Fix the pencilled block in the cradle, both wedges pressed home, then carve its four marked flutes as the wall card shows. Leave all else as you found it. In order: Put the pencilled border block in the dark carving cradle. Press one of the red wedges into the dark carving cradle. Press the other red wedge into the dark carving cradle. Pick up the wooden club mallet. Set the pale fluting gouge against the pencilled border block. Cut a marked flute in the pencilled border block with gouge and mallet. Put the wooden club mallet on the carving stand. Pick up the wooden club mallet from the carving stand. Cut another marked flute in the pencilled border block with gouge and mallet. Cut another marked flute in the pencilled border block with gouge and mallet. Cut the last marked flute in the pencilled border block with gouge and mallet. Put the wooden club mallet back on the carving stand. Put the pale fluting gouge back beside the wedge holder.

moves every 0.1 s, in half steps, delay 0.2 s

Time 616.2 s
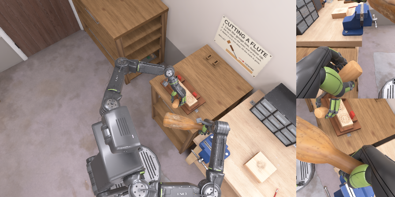C565 R566804337471590468521539590000t513547620i521545623m504544622r488546618l473550608e562771258 L537828392481589458412504546032t515478624i520430625m504431625r488436622l473434609e451783436

R544578608505548479500
R535558590505538484500
R489480476504492507500
R445406364502452529500t512535478l501499500
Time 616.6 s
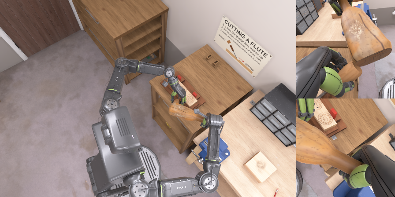C565 R573817354476594476548533581000t513547620i521544623m504544622r488546618l473550608e561773268 L537828393482589458411503546032t513478624i520430625m504431625r488435622l473434609e451783435

R452412365502458524500t512534479l500499500e509476402
R474454435503480514500t512533479e501486461
R495488491l500499500
R499496507501500506500
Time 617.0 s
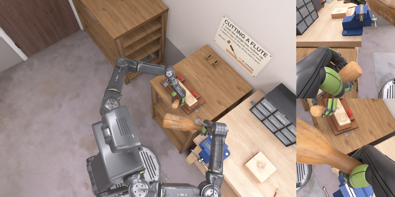C565 R566806335473592470524536590000t513547620i521544623m504544622r488546618l473549609e562771256 L537828391481589458412504547032t513478624i520430625m504431625r488435622l473434609e451783436

R500496504
Rl501499500
Lt506462485i500521493r500505499
hold
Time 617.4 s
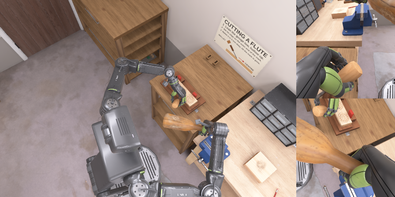C565 R566806336472591469524537590000t513547620i521544623m504544622r488546618l473549609e562771255 L537828393481589458412504547032t513478624i520430625m504431625r488435622l473434609e451783435

L499496494
L497496495
hold
hold
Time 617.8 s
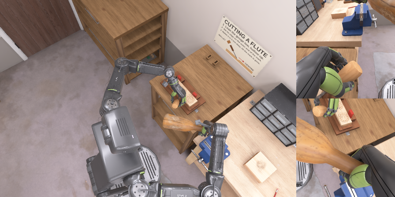C565 R566806336472591470524537590000t513547620i521544623m504544622r488546618l473548609e562771255 L537828392481589458412504547032t514478624i520430625m504431625r488435622l473434609e451783436

hold
L497494499
L496490502
L496494502
L496502500
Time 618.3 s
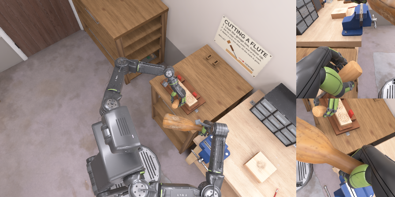C565 R566806336472591470524537590000t513547620i521544623m504544622r488546618l473548609e562771255 L537828392481589458412504547032t514477624i520430625m504431625r488435622l473434609e451783436

Lt505463486i500522493r500503499
hold
hold
hold
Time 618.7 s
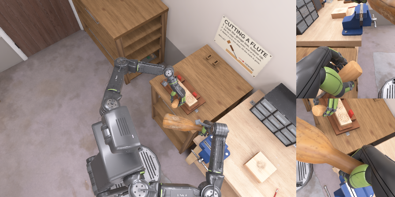C565 R566806336472591470524537590000t513547620i521544623m504544622r488546618l473548609e562771255 L536828393481589458412504546032t514477624i521430625m504431625r487435622l473434609e450783436

hold
L500498500
hold
hold
L499498498
